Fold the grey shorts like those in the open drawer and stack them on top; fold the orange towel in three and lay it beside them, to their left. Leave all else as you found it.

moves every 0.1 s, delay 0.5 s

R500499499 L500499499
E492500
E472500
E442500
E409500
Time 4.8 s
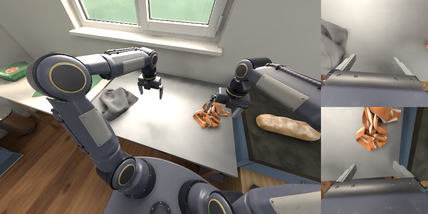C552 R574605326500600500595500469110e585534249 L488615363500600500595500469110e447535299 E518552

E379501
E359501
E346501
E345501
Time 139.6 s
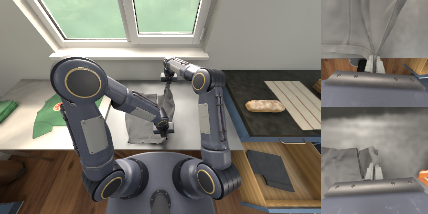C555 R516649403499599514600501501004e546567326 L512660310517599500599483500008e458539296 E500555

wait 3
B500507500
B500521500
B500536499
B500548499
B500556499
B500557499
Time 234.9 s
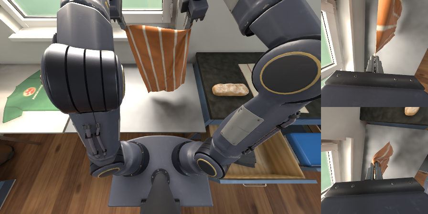C562 R529559377500591542527540412002e558530284 L464559377500591542501542409001e475531279 E500562

hold
hold
hold
hold
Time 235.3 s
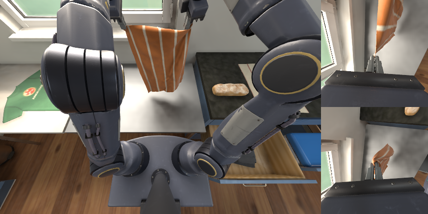C562 R529559377500591542527540412002e558530284 L464559377500591542501542409001e475531279 E500562

hold
hold
hold
hold
hold
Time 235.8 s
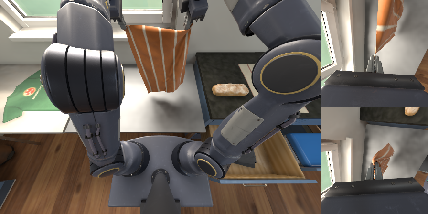C562 R529559377500591542527540412002e558530284 L464559377500591542501542409001e475531279 E500562

R499502509501502505500 L499501508502500500500e505504509
R498504518502503510500 L498503518504500500500e510508516
R498505523502504512500 L498505524505500500500e511510519
R498504523502504513500 L498505523505500500500e509510519
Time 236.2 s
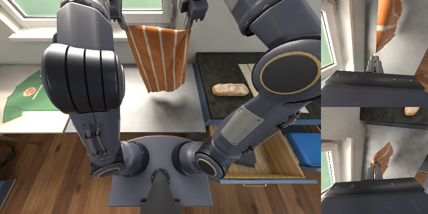C562 R529559377500591542527540412002e558530284 L464559377500591542501542409001e475531279 E500562

R497504521501503513500 L498504521505500500500e505509517
R498504521502503512500 L497503521505500500500e501507516
R497504521502504511500 L498503522505501500500e499506515
R498504522502504512500 L498504522505500500500
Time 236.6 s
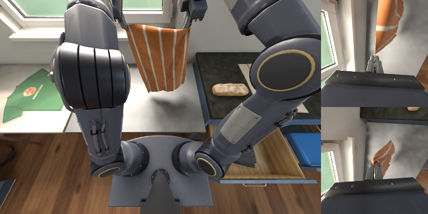C562 R529560382495590543522543412002e558530287 L464559381500590544501544410001e477533283 E500562

R498504522502504512500 L498504522505500500500
R498504522502504512500 L498504521505500500500
R497504522502504512500 L497504522505500500500
R498503522502503512500 L498504522505500500500
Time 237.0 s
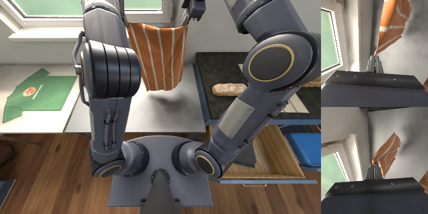C562 R528562390482588545510547412002e559533292 L463561390500587549501549413001e480537289 E500562

R498503522502503512500 L497504522505500500500
R498503522502504512500 L497504522505500500500
R497503522502504512500 L498503522505500500500
R498503522502504513500 L498503522505500500500
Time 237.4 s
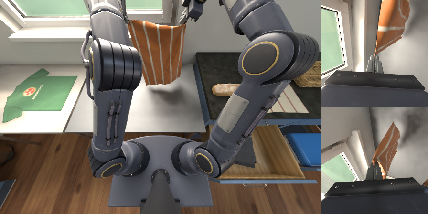C562 R527564402468582549495550413002e560536298 L462564401500583556501556417001e479540296 E500562

R499504522502504512500 L498504522505500500500
R498503520501503511500 L498504520505500500500
R498501512501502507500 L498502512
hold
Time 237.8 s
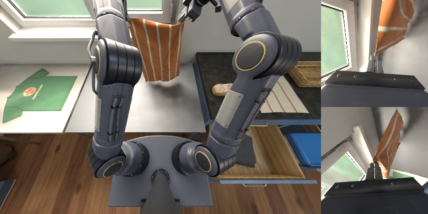C562 R526566410459575552483550415002e562541305 L461566410500580560501560420001e478543302 E500562

hold
L500498497
hold
hold
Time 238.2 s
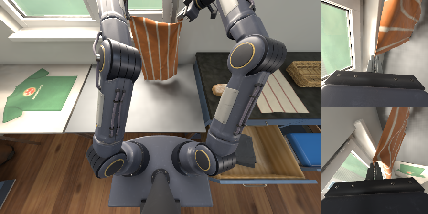C562 R525568421448565556468546417002e563546312 L460568421500575566501566425001e476548309 E500562

hold
hold
hold
hold
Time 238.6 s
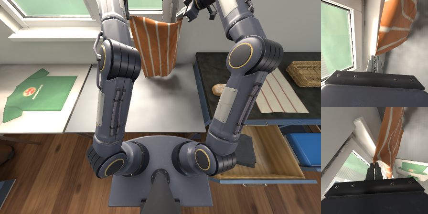C562 R525568422447563557467546418002e563547312 L460568422500574567501567426001e476548310 E500562

hold
hold
hold
hold
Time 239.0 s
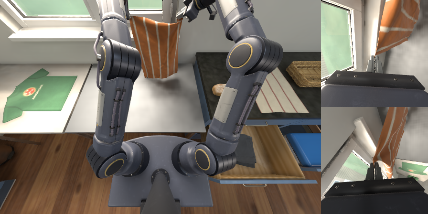C562 R525568422447563557467546418002e563547312 L460568422499575567501567425001e476548309 E500562

hold
hold
hold
hold
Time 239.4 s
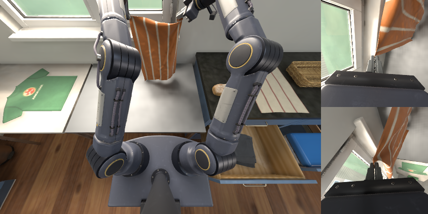C562 R525568422447563557467546418002e563547312 L460568422499575567501567425001e475548309 E500562

hold
hold
hold
hold
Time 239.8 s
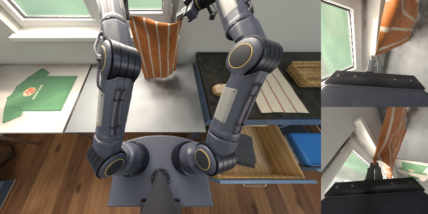C562 R525568422447563557467546418002e563547312 L460568422499575567501567425001e475548309 E500562

hold
hold
hold
hold
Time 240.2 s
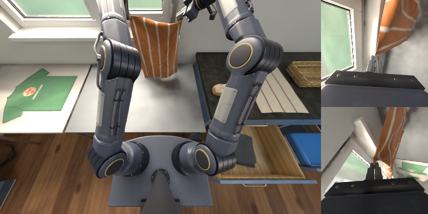C562 R525568422447563557467546418002e563547312 L460568422499575567501567425001e475548309 E500562

hold
hold
hold
hold
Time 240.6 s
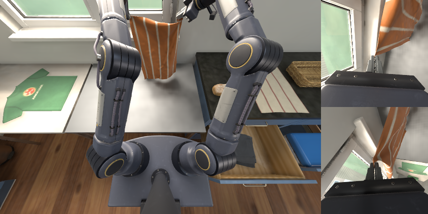C562 R525568422447563557467546418002e563547312 L460568422499575567501567425001e476548309 E500562

hold
hold
hold
hold
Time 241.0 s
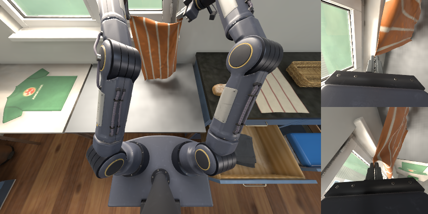C562 R525568422447563557467546418002e563547312 L460568422499575567501567425001e475548309 E500562

R501500498 L499500498
R503504494499499500500 L500504494500500500500
R506509488498498500500 L500509489499500500500
R507513484498498500500 L500513484498500500500
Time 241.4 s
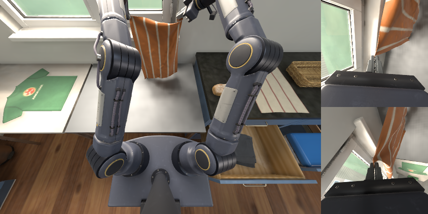C562 R525568422447563557467546418002e563547312 L460568422499575567501567425001e476548309 E500562

R505515481497498500500 L500515481497500500500
R502518478497497499500 L500518478496500500500
R500520475497497497500 L499521475495500500500
R500524471496497496500 L499524471495500500500
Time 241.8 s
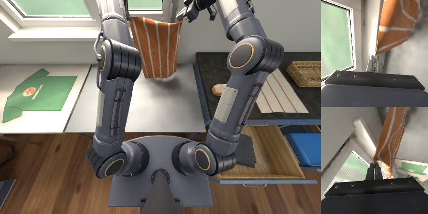C562 R525569422447563556467545417002e564546312 L460569421500575566501566425001e476548308 E500562

R500525468496497496500 L499525468495500500500e507490479
R500526467496498496500 L500525467494500500500e505491480
R500526467496498496500 L500526467494500500500
R499525469497497496500 L499525469494500500500
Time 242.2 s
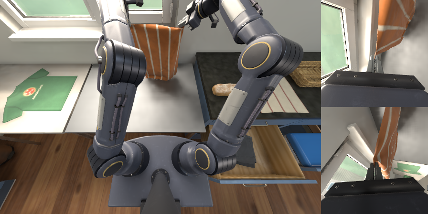C562 R528576415445566552470542414002e568543306 L460576414500577563501563423001e480545302 E500562

R499524470497497497500 L499525470494500501500
R500524471496498497500 L500524471495500500500
R500525470496498497500 L500525470495500500500
R499524471496498498500 L499524471495500500500
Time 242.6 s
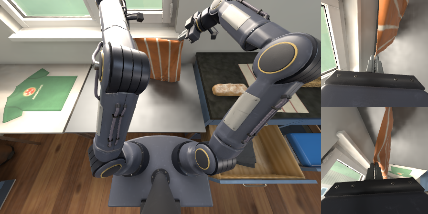C562 R528587402447571546476539411002e571538298 L460587402500582557501557418001e483540293 E500562

R500524472496498498500 L499525472494500500500
R500525471496497497500 L499525471494500500500
R500525471496497497500 L500525471495500500500
R500526470496498498500 L500525470495500500500
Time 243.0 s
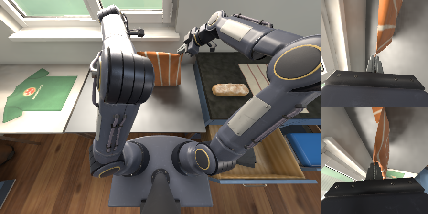C562 R528596391449575541480537409002e574535291 L460596391500586551500551414001e486538286 E500562

R500526470497498498500 L500526470494500500500e500498492
R500525472497498497500 L499525472494500500500e499498494
R499526472496498497500 L499526471495500500500e501499495
R499526471496498497500 L499526471495500500500e501499495
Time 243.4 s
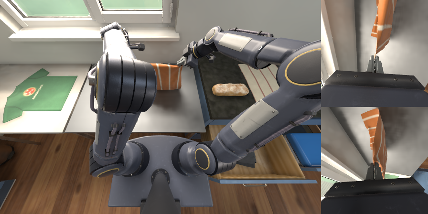C562 R528609378451580535485532406002e575533286 L460609377500590544500544410001e487537281 E500562

R500527470497498498500 L500527470495500500500e501499496
R500526471497498498500 L500527471495500500500e500499498
R500526472496498497500 L500527472495500500500e500500499
R500527471496498497500 L499527472495500500500e499500501
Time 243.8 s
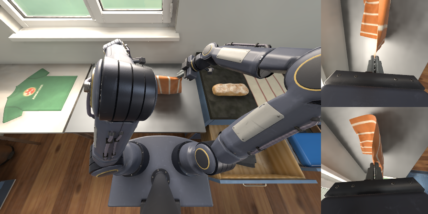C562 R528620366452583529489527404002e576533283 L460620365500593537501537407001e488535277 E500562

R500528470497498497500 L499527471495500500500e499500502
R500527471497499498500 L500527471495499500500e498500504
R500527472496499498500 L500528471495500500500e497500507
R500528472496498497500 L499528471496500500500e496500510
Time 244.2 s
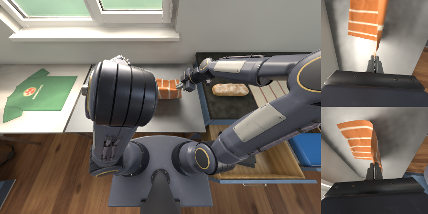C562 R528632354454586524493523403002e577533283 L460632353500595530500530405001e488535275 E500562

R500529472497498497500 L499528471496500500500e494500512
R500530470497498497500 L499530470495500500500e491501516
R500529471497499497500 L500529472496500500500
R500530471497499497500 L500530472496500500500
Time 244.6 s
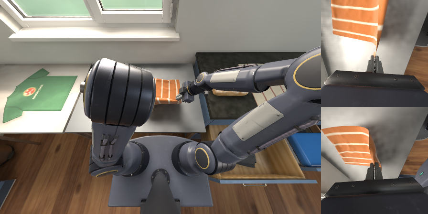C562 R528644342457589518496518402002e577533285 L461644341500597523501523403001e487535275 E500562

R500529472497499497500 L499530472496500500500
R500526475497499497500 L499527474496500500500
R500523478498499497500 L499523478496500500500
R500520481498499498500 L500519481
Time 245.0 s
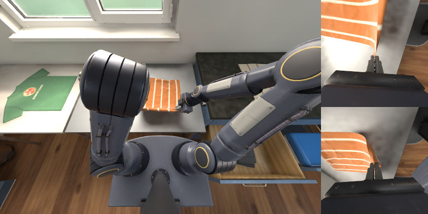C562 R528657330460591513499513401002e577536291 L461657329500599517501517401001e484535280 E500562

R500511488 L500511488
L499503495499500499500
hold
hold
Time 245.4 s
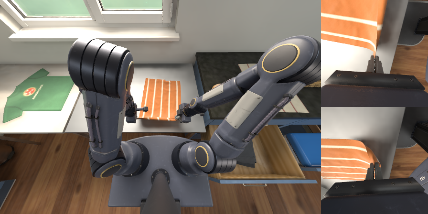C562 R529669318464593508501509400002e576542302 L461669318500599512501512401001e475536292 E500562

hold
hold
hold
hold
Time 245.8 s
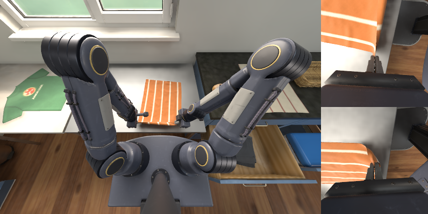C562 R529674313466594506502507400002e577546308 L461674313500600509501509400001e460538300 E500562

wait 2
Le512501499
Le528502497
R500500499 L500500499e540505494
Le546508492
Le548512491
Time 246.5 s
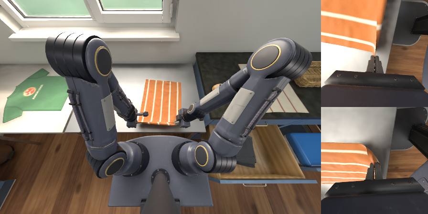C562 R529674313466594506502507400002e577546308 L461674313500600509501509400001e461538300 E500562

Le549516491
Le545518491
hold
Le509505498
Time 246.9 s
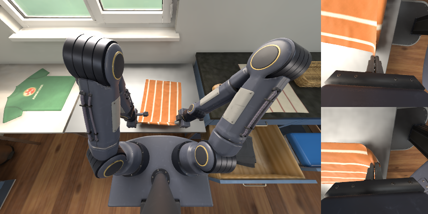C562 R529675313466594506502507400002e577546308 L461674313500600509501509400001e471539299 E500562

hold
hold
R501492502498503500500 L501490504498500500500
R502484505495506501500 L502480509497500500500
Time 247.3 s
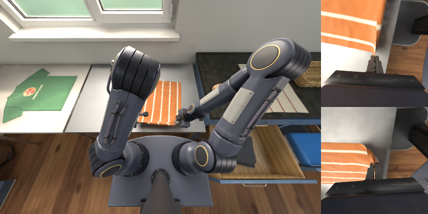C562 R529675313466594506502507400002e576546308 L461674313500600509501509400001e491545295 E500562

R502480507494508502500 L502476512496500500500
R503482507494508502500 L502479511496500500500
R504485509494507502500 L502481513496500501500
R503487510494507502500 L502483515496500500500
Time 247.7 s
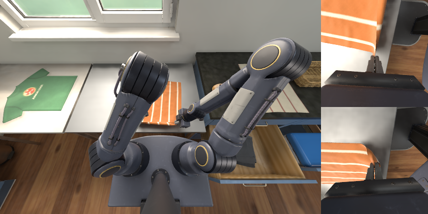C562 R529674313466594506502507400002e576546308 L461674313500600509501509400001e493546294 E500562

R503489512494507501500e500496495 L502486517497501500500
R503491513494507501500e500498498 L502488518498501500500
R504492513494507501500 L502489520498501500500
R504492514494507501500 L502489522498501500500
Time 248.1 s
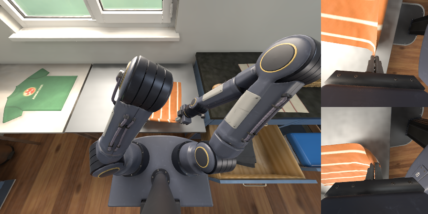C562 R530667316464593503491499400002e575540300 L462665318501600504501504400001e496543286 E500562

R503493516495507501500 L502490524498501500500
R503494517495508501500 L503492524498501500500
R503496517494507502500 L503495524
R503497517494507502500 L502497523499501500500
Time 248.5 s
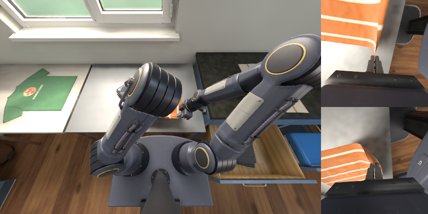C562 R531663321462593498482491402002e574538297 L463660324500600499500499400001e500545284 E500562

R504500518494507500500 L503499524498502499500
R503502518495507499500 L503502524497502499500
R503504518495507499500 L502506523497501500500
R504506519495507499500 L502508523498501500500
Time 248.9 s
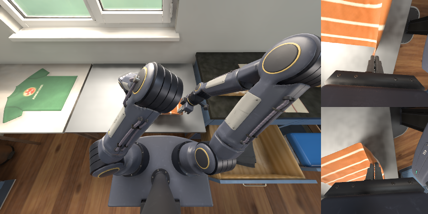C562 R533660329460591495471482406002e573538297 L464655335500600496499496400001e501548288 E500562

R504509519494507499500 L503510523498501500500
R503510518494507499500 L503511523497501500500
R502510517495507499500 L502512521497501500500
R502510517495506499500 L502512519498501499500
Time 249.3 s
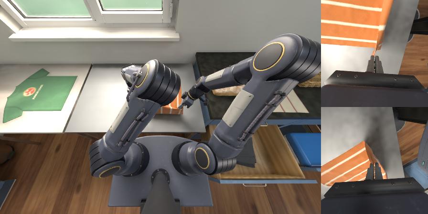C562 R534660337458590491461473412002e572541302 L466655346500600492496492400001e500552296 E500562

R502510516495505499500 L502513518498501499500
R502510514496504499500 L502513517498501500500
R502511513497504499500 L501514517498501500500
R502512513497504499500 L501515516
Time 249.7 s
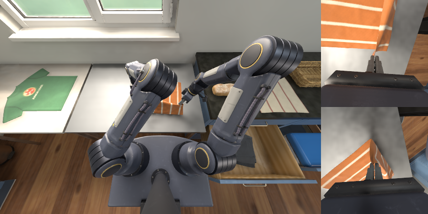C562 R536664345458590487452466419002e569545310 L467659356500599488495488401001e500560305 E500562

R501513513497503499500 L501516515499500500500
R501514512497503499500 L501517514498500500500
R501514512497503499500 L502519513
R501515511497504499500 L502520512499501499500
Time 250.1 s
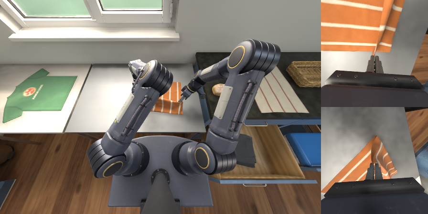C562 R537668352458589484446461426002e567551317 L468665364500599485494485401001e498567313 E500562

R501516510497504499500 L501521511499501499500
R500515509497503499500 L500520510498500500500
R500509506498502499500 L500513506
hold
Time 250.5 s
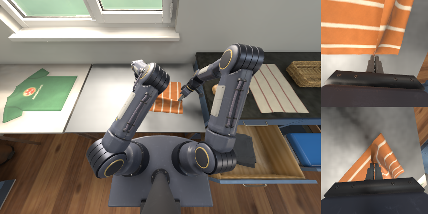C562 R538674358458589481441458431002e565558323 L469672371500598482493482402001e496575320 E500562

hold
hold
hold
hold
